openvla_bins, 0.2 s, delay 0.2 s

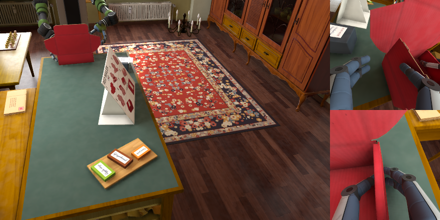R -771 -360 1887, 11 99 -4, -96 9 -27, 3, tips 0 -17 144, 12 3 148, -12 4 141. L -501 -508 1922, -15 93 -35, -97 -20 -11, 65, tips 0 42 146, 12 -41 147, -12 -41 146. Base. Camera 942, 6 -79 -61

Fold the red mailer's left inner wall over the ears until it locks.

128 128 128 128 128 128 0 128 128 128 128 128 128 128 128 128 119 140 131 140 103 129 134 128 128 128 128 128 128 128 128 128 128 128 128
